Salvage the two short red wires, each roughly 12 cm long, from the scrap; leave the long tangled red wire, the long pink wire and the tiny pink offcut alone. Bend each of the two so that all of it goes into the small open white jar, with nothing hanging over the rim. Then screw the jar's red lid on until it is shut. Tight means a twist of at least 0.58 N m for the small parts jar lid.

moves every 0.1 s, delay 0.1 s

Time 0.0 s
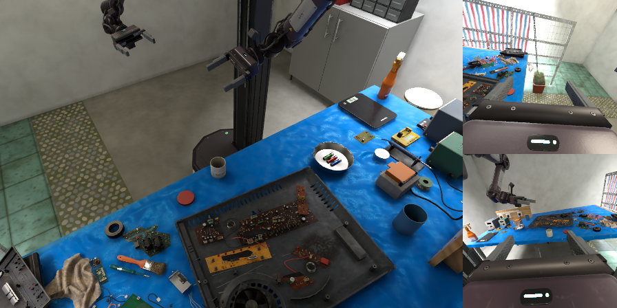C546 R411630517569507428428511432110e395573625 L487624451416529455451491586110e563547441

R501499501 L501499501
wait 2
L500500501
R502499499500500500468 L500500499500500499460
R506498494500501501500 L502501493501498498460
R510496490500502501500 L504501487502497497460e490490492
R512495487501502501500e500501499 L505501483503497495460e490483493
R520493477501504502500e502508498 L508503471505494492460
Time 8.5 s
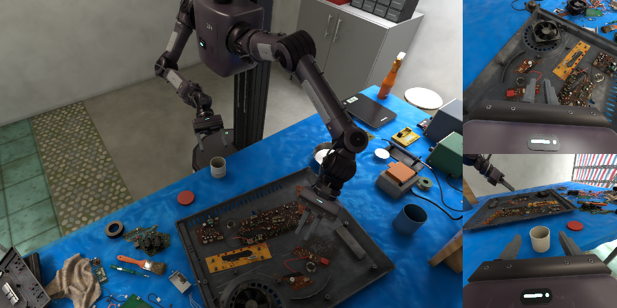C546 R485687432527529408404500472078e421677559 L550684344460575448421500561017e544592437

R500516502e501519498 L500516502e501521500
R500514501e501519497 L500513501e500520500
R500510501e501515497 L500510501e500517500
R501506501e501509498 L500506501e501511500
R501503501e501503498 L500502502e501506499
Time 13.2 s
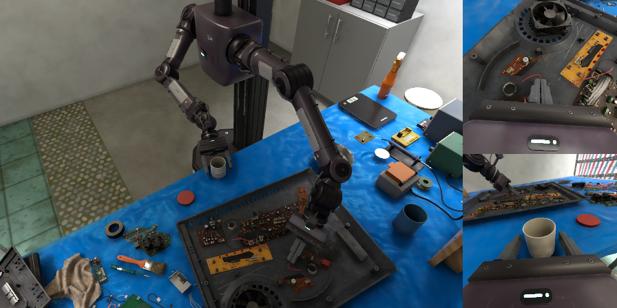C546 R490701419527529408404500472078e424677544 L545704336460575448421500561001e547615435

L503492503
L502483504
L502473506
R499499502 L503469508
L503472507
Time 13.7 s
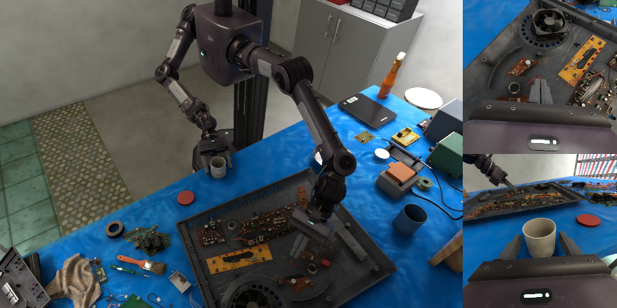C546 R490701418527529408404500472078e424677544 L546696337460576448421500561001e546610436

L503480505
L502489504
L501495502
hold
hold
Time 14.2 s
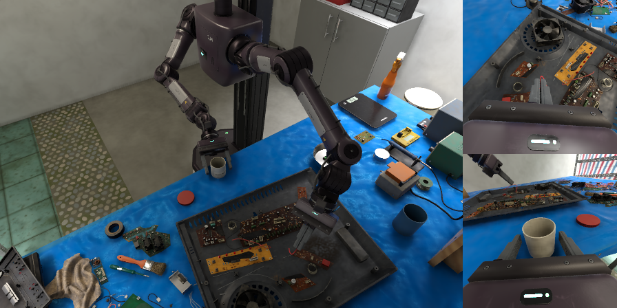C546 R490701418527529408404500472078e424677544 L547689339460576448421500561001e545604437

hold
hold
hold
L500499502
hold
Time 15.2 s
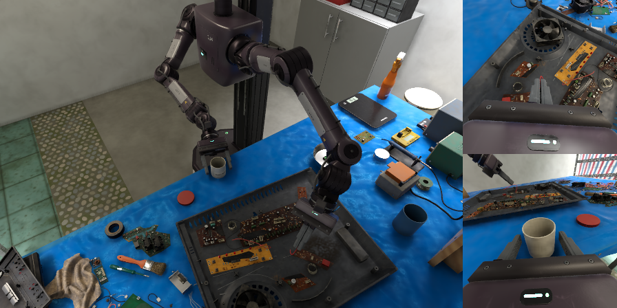C546 R490701418527529408404500472078e424677544 L547689339460576448421500561001e545604437

hold
hold
R500499501500500500460 L499498503
R500499501500500500460 L494496511500498500500
R500499502500500500460 L487493520500496500500e478477504
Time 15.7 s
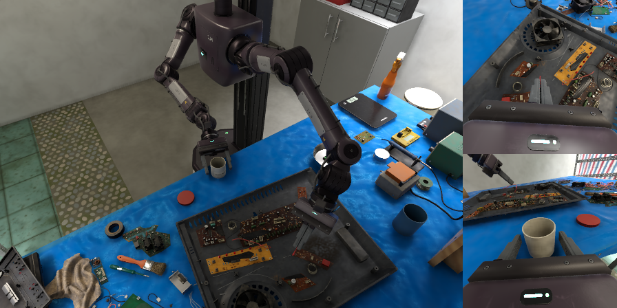C546 R490702418527529408404500472078e424677544 L547689339460576448420500560001e544603438

L479489531501493499500
R500499502500500500460 L473488540502491499500
R500499501500500500460 L472487545502490499500
R501499501500500500490 L474488543502490499500e478463529
R501499501500500501490 L479491534501492500500e514468535
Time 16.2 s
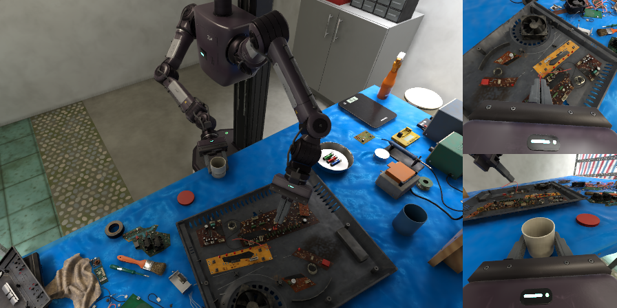C546 R490702418527529408404500472054e424677544 L534683358470577444412500547001e526583446

R501499501500500501490 L485494525501495500500e543478535
L488495522502496500500e549488531
L487494522502495500500e543495527
L481493527501494499500e544501528
L475491536502492499500e545506528
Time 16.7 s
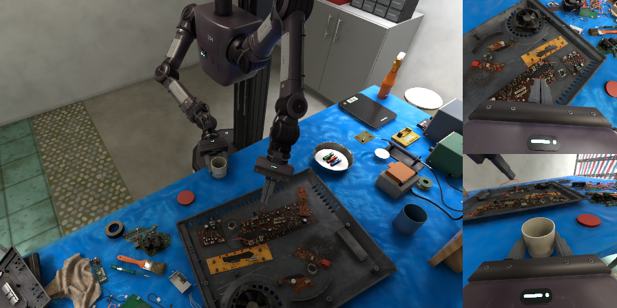C546 R490702418526530408404500472054e424677544 L525680372476578442407499537001e543571465

L473492542504490499500e535508522
L474494543506489498500e523509511
L473497543510488498500e517512499
L472499543513488498500e514517486
L472502544514488499500e509521475
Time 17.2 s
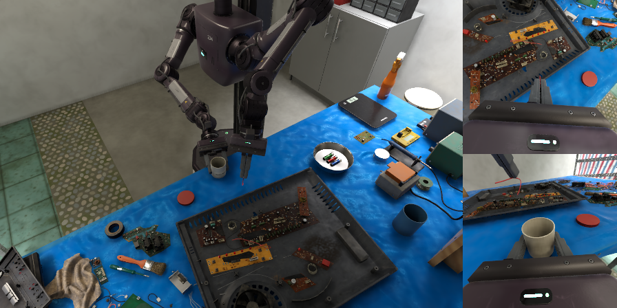C546 R490702418526530408404500472054e424677544 L509677394489585449402499519001e561575476

L472503544514487499500e504525466
L472503544514487499500e493520464
L472504544515488499500
L475508538514489499500
L480513530511491499500
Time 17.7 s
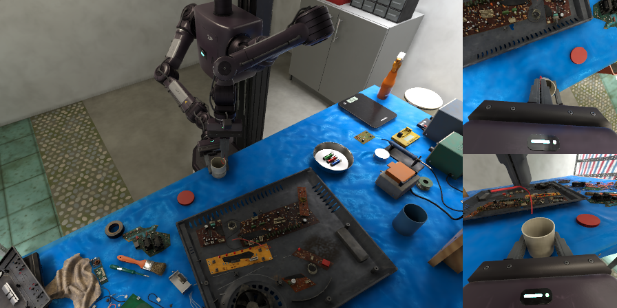C546 R490702418526530408404500472054e424677544 L493678417500596471400499496001e561585461

L488521517507494499500
L495528504
L499530497
L501527496
L501524496
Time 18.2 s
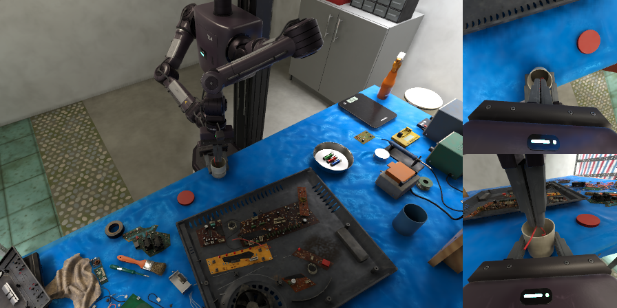C546 R490702418526530408404500472054e424677544 L489692422503598479401500489001e552589450

L501523496
L501521496
L501519497
L501513498
L500508499
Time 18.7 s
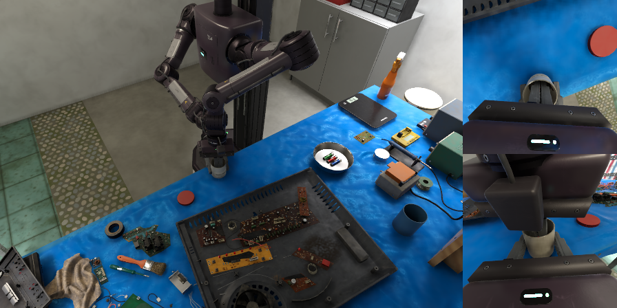C546 R490702418526530408404500472054e424677544 L489704419503598479401500489001e549595444

L500504500500500500500
hold
hold
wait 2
R500498502 L501499501e498498501
hold
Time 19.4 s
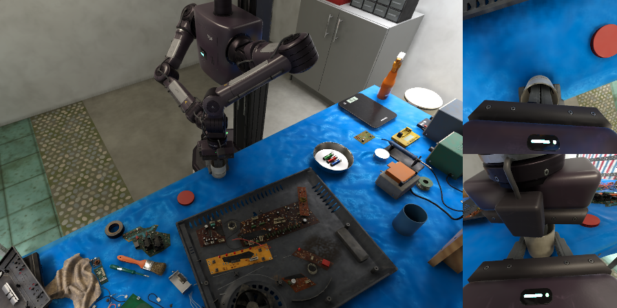C546 R490702418526530408404500472054e424677544 L489706419503598479401500489001e549597443

hold
hold
L501500501500500500510
hold
hold
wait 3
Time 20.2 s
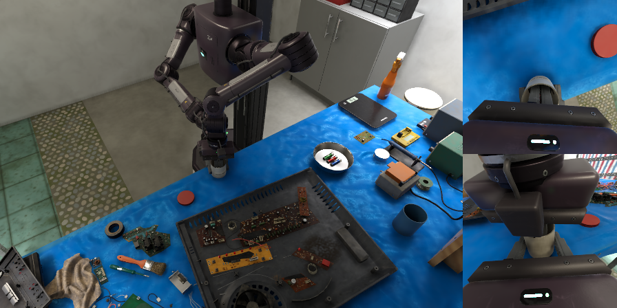C546 R490701419527530408404500472054e424677544 L489706419502598480401500489007e548596443

R500499502 L501499500
L501493501
L500484503
L499472506
L499462509
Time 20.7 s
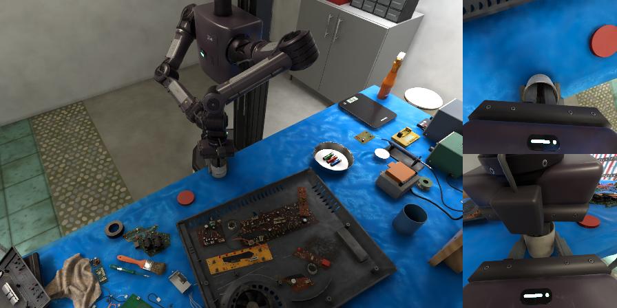C546 R490701418526529408404500472054e424677544 L489703419502598480401500489011e549594444

L501462503499498499500
L503468493497495498500
L506479475494489497500
L509489458492484496500e478491496
L511495450491482495500
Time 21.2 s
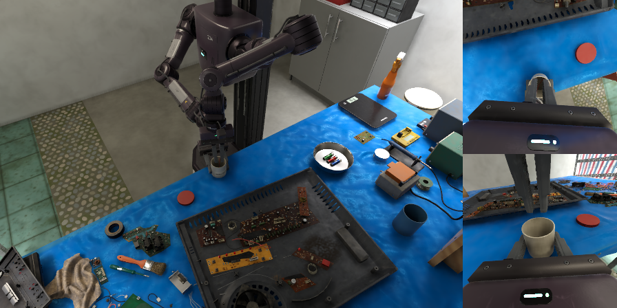C546 R490701419526530408404500472054e424677544 L490686415507597475402502480011e550587451

L512495449490482494500
L513494450489482494500
L513494450489482494500
L512494450490482494500
L512494450490482494500
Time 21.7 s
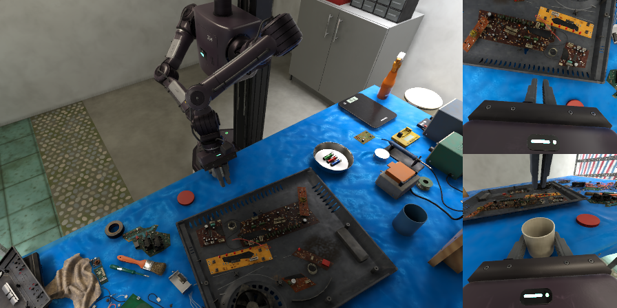C546 R490701419526530408404500472054e424677544 L497683387528589464415506447011e533585445

L512496449489481495500
L512498450489482495500
L512505460491486495500
L509513474494490497500
L507517487496495499500
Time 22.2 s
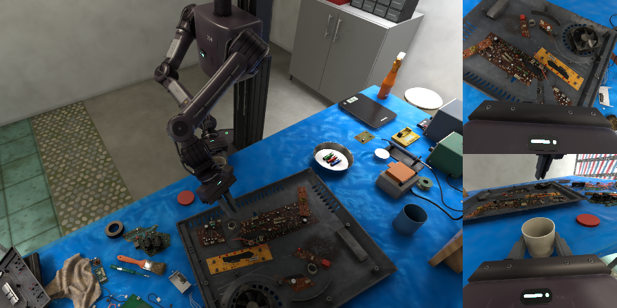C546 R490701419526530408404500472054e424677544 L504683360550578462438502422011e511594438

L504518495
L502513500
L501504501500500500500
hold
hold
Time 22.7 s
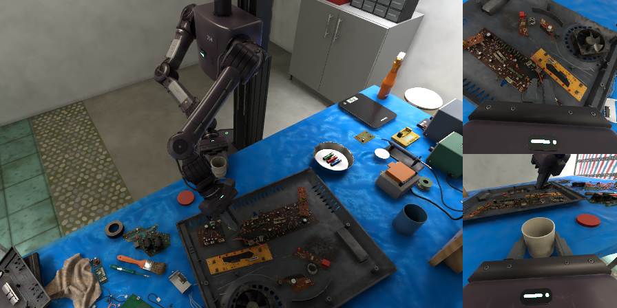C546 R490701419526530408404500472054e424677544 L506691356552577463442500419011e507600435

L501499502
hold
L502500500
L505505497
L509510494
L513515492
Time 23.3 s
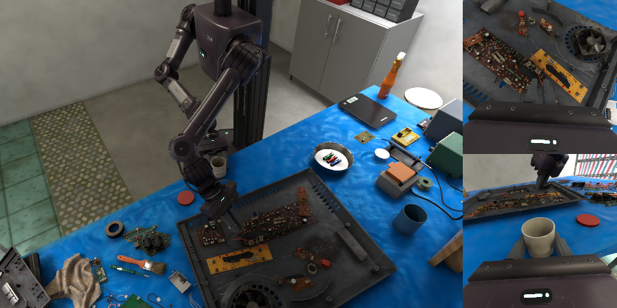C546 R490701419526530408404500472054e424677544 L507693355552577463442500419011e507601435

L513517491
L509515494
L504511498
L501507501
L501504501
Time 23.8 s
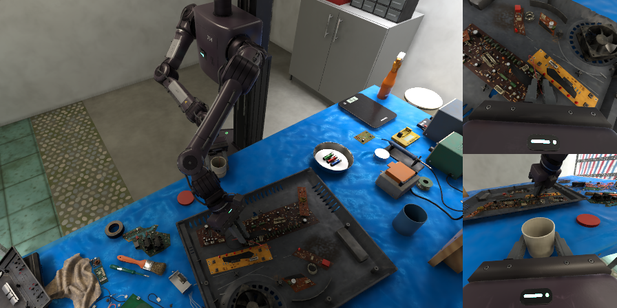C546 R490701419526530408404500472054e424677544 L512701351552577463442500419011e507607432

hold
L500500502
L500499502
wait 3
L501498502
hold
hold
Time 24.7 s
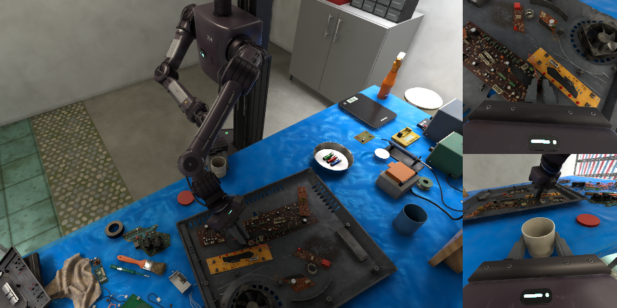C546 R490701419526530408404500472054e424677544 L512702351552577463442500419011e507608432

L500498502500500500497
hold
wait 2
L501498501500500500497
hold
hold
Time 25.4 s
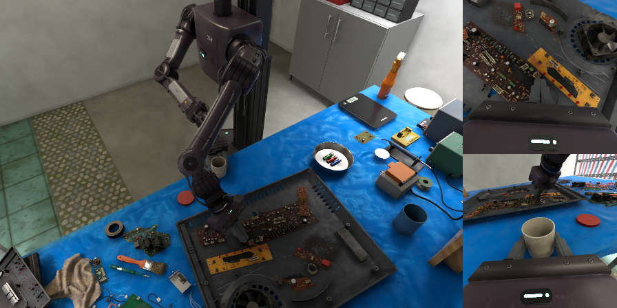C546 R490701419526530408404500472054e424677544 L512702351552577463442500419000e507608432

L500497502
L500494502
L500487502
L499480502
L498473504
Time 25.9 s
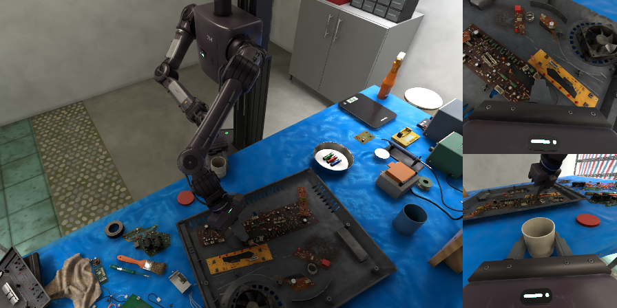C546 R490701419526530408404500472054e424677544 L512700351552577463442500419000e508606432

L497468505
L497465504
L497465504
L497471504
L498478504
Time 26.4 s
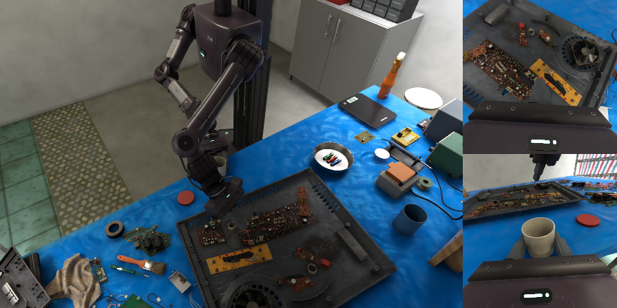C546 R490701419526530408404500472054e424677544 L510683352552577463442500419000e510598436

L499487503
L500494502
hold
L501499501
hold
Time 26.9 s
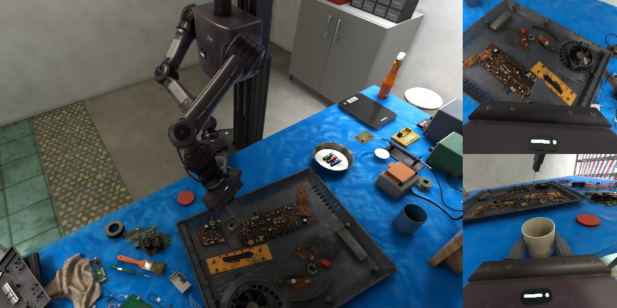C546 R490701419526530408404500472054e424677544 L509677353552577463442500419000e510595438

hold
hold
hold
hold
hold
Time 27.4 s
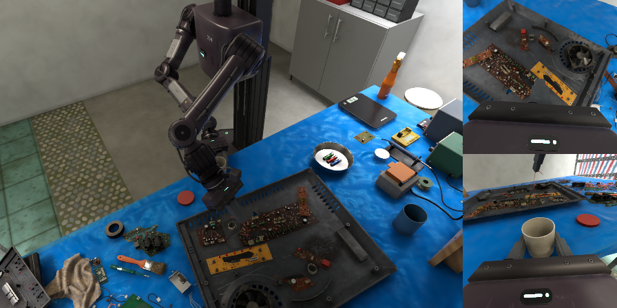C546 R490701419526530408404500472054e424677544 L509677353552577463442500419000e510595438

hold
hold
hold
hold
hold
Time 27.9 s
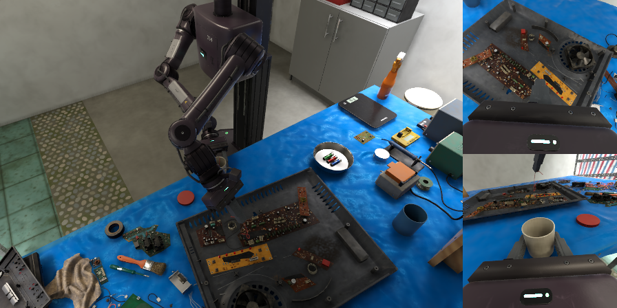C546 R490701419526530408404500472054e424677544 L509677353552577463442500419000e510595438

hold
hold
hold
L497496511500502500500
L494493522500505501500
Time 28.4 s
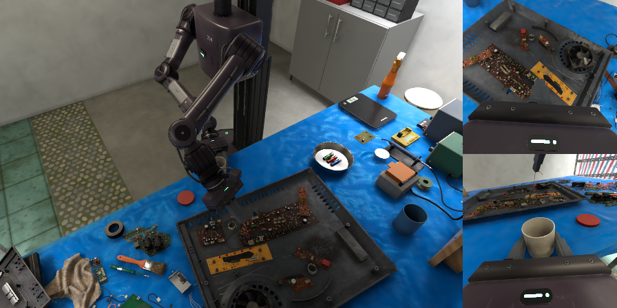C546 R490701419526530408404500472054e424677544 L509677353552577463442500419000e510595438

L491488534501507501500
L489486543502509501500
L487486547502510502500e523477517
L486486547502510502500e522480517
L486487547502510501500
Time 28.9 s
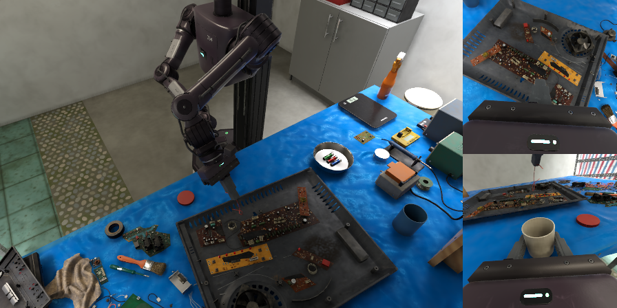C546 R490701419526530408404500472054e424677544 L503671371544579457430500428000e522583445

L486490547502510502500
L486493547505510504500
L487495546510511505500
L486498546513512506500
L486501546515512508500e526504507
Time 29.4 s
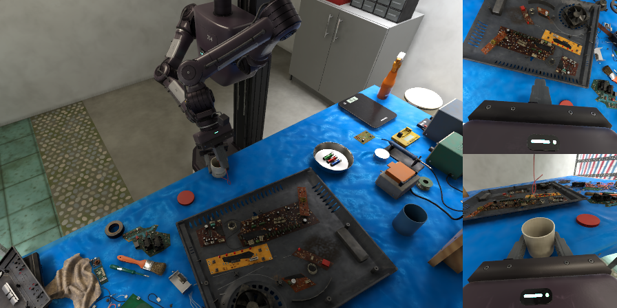C546 R490701419526530408404500472054e424677544 L495667396530584456417501444000e536577453

L486503546517512508500e522500511
L486503545516512508500e520501509
L488502538513510507500e517505504
L492502528510507505500e512507499
L496501515e505505498
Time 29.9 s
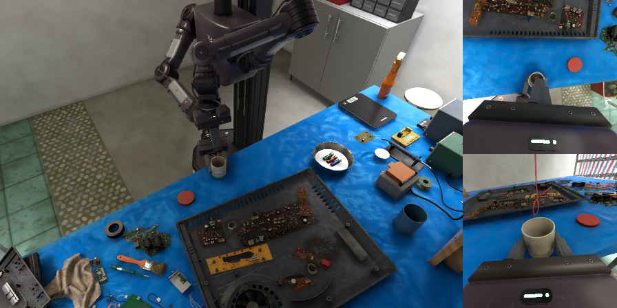C546 R490701419526530408404500472054e424677544 L488668419510596476407500464000e549579458

L499499505502501501500
L500499502
hold
hold
hold
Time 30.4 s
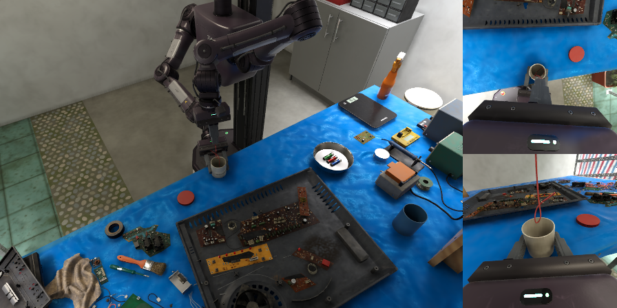C546 R490701419526530408404500472054e424677544 L487668423507598480406500467000e551580458

hold
L500500501
hold
L500499501
hold
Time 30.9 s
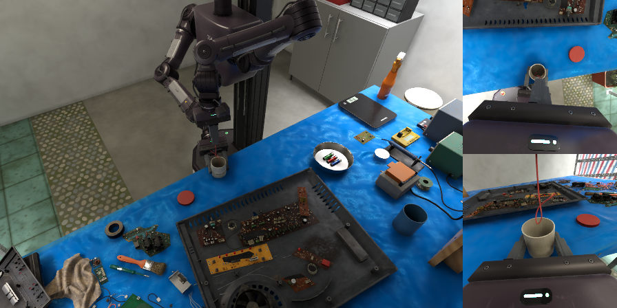C546 R490701419526530408404500472054e424677544 L487669423507598480406500467000e551580458

hold
L502505499
L504512497
L504520497
L504525498
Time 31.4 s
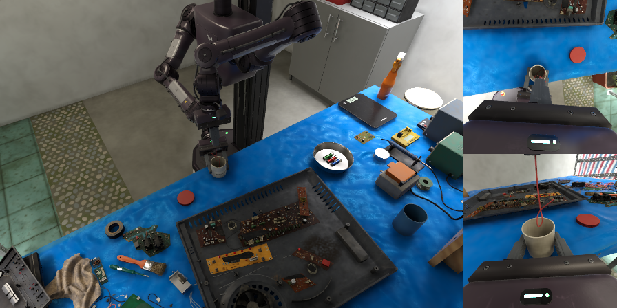C546 R490701419526530408404500472054e424677544 L488671422507598480406500467000e551581457

L504529501
L503530503
L502528503
L502527501
L502524499
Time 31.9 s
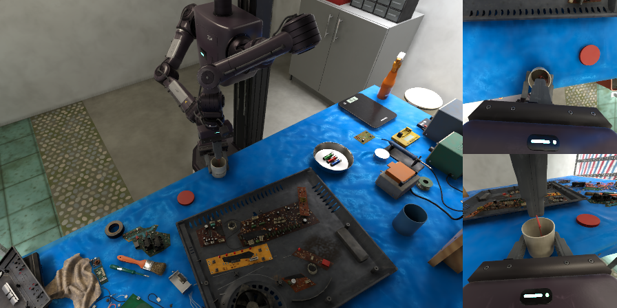C546 R490701419526530408404500472054e424677544 L489687422507598481406500467000e550587450

L501521498
L502520497
L502519497
L502517498
L501514498
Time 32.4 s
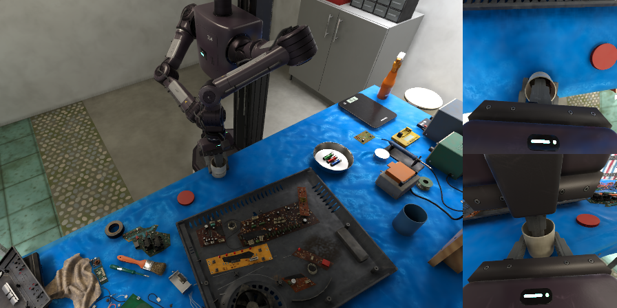C546 R490701419526530408404500472054e424677544 L490700420507598481406500467000e547593445

L501510499
L501505500e494501497
hold
L500500501
hold
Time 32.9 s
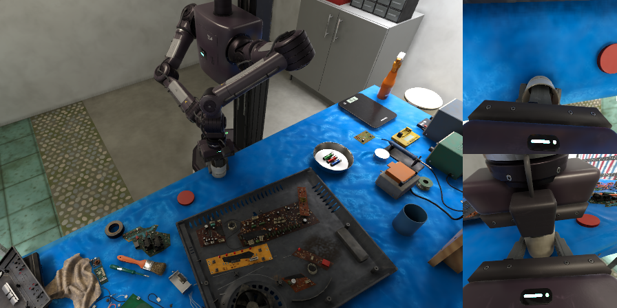C546 R490701419526530408404500472054e424677544 L490705419507598480406500467000e545594443

L501499501
hold
hold
L500499501500500500510
hold
hold
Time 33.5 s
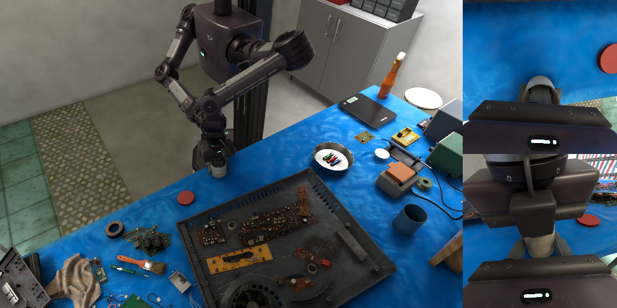C546 R490701419526530408404500472054e424677544 L490706419507598481406500467000e545594442

hold
hold
hold
L501496501
L500480504
R499500502500500500500 L498462508
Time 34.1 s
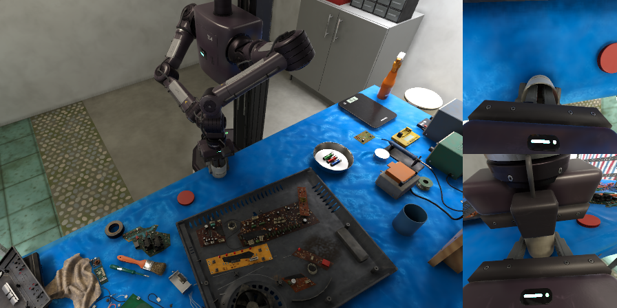C546 R490701418527529408404500472054e424677544 L490705419507598481406500467009e545594443

L497454511
L497457510
L498474506
hold
hold
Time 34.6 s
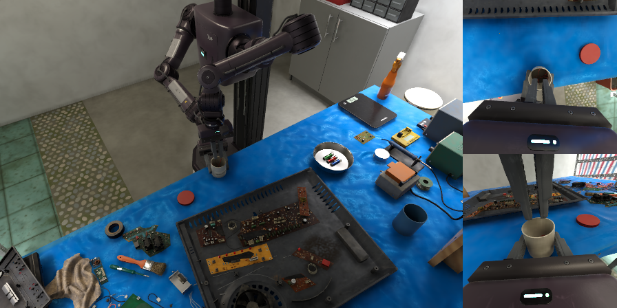C546 R490701419527529408404500472054e424677544 L489686423506598480406500467010e550586451

hold
L494499494501493501540
L486498485502484502540
L477498474503474504540
L470498467504467505540
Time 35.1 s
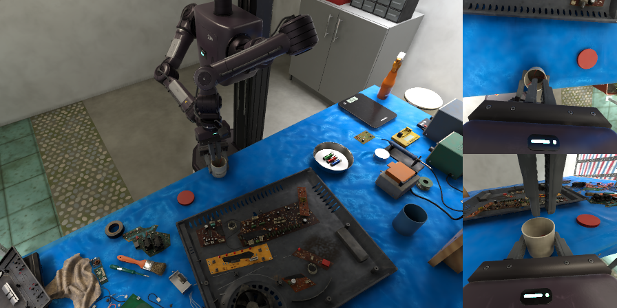C546 R490701419527529408404500472054e424677544 L486686419507598483410499456010e546587448

L468498465505465506540
L468498466505464506540
L468499466504464506536
L469502468504466506500
L478511476503476505500
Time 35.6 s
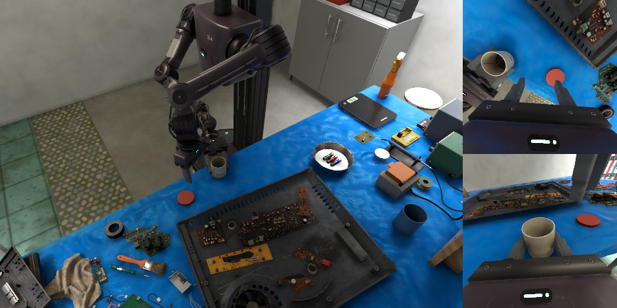C546 R490701419527529408404500472054e424677544 L469686400504600497457499410069e527590440

L487519486501487503500
L495521494500494501500
L499518499
L500510501
hold
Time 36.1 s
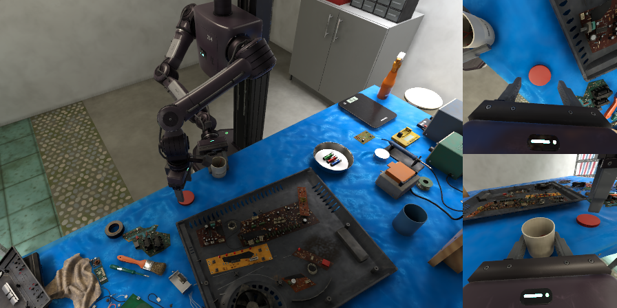C546 R490701419527529408404500472054e424677544 L462695392501600501482501402076e518597435

L501499502
hold
hold
L500499501
L500501501
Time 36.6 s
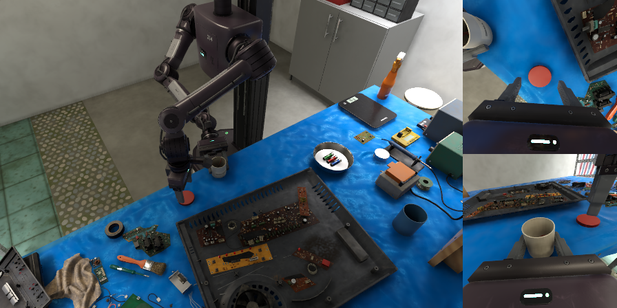C546 R490701419527529408404500472054e424677544 L462696392500600500482500402076e518598435

L500513502
L499525502
L500525502
L500517501
L500507501
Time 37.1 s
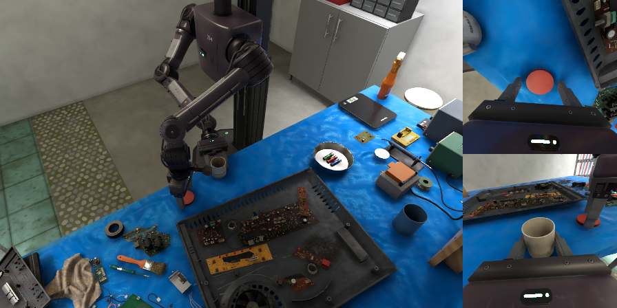C546 R490701418527530408404500472054e424677544 L461706392501600501481501402076e516601433

L501501501
hold
hold
L500499502499500500460
L500499502499500500460
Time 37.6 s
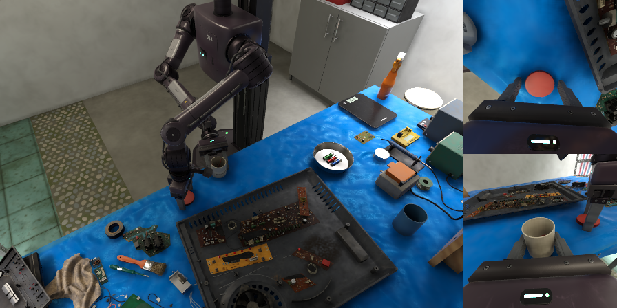C546 R490701419527529408404500472054e424677544 L461707392500600500482500402076e516602433

L500498502500500500460
hold
L500499501
L500499501500500500460
L501499501500500500490
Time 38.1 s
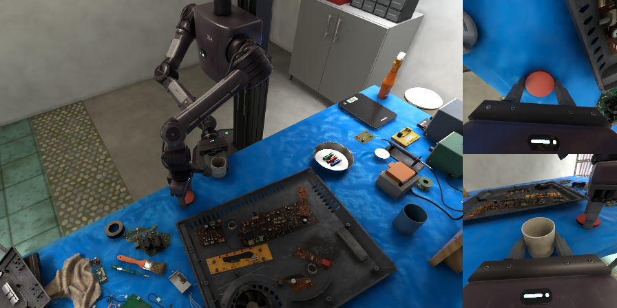C546 R490701419527529408404500472054e424677544 L461707392501600500482500402060e516602433

L501499501500500500490
L501498501500500500490
L500494501
L500488501
L500475502500495500500
L501463502500491500500
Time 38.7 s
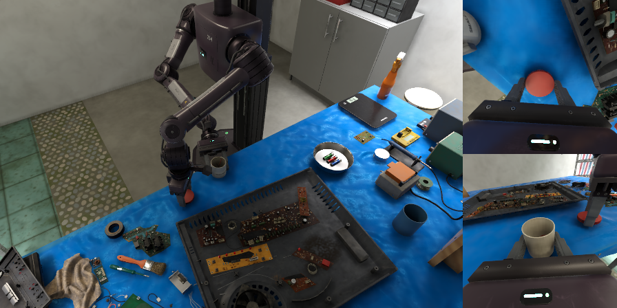C546 R490701419527529408404500472054e424677544 L461704392501600500483500402060e516601433

L503459504500489500500
L506462507500486500500
L514473515500478500500
L522485523500470500500
L528493529500467500500e536500505
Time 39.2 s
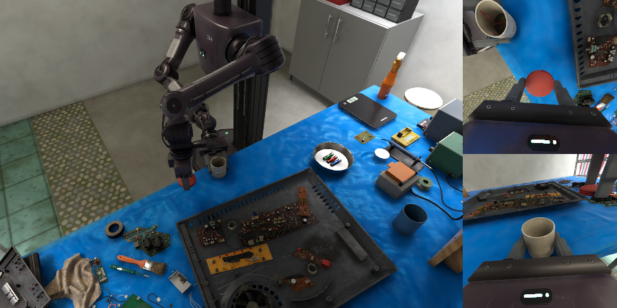C546 R490701419527529408404500472054e424677544 L466686397500600500515500401060e524595437

L531497532500466500500e535495511
L532499534500465500500e534494514
L532500534501465499500e533494516
L532499533501465499500e532493518
L530500531500468500500e529495518
